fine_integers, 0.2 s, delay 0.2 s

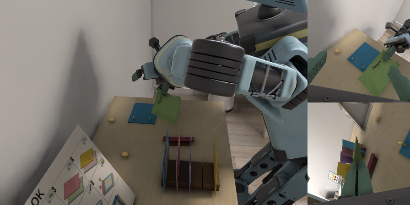R 447 -104 915, 0 99 -17, 51 -14 -85, 1. L 467 70 1086, 49 -65 -58, -83 -55 -7, 110. Base. Camera 270 978 1537, 17 -84 -52, -98 -19 -2
44747,-10421,91471,-16910,-4628,-3945,140,46709,7031,108557,21838,-12183,11756,11000,0,0,0

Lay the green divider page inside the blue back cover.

51870,-15623,89792,-18001,-2156,-1480,31,46702,7032,108559,21834,-12189,11758,11000,6,5,-1
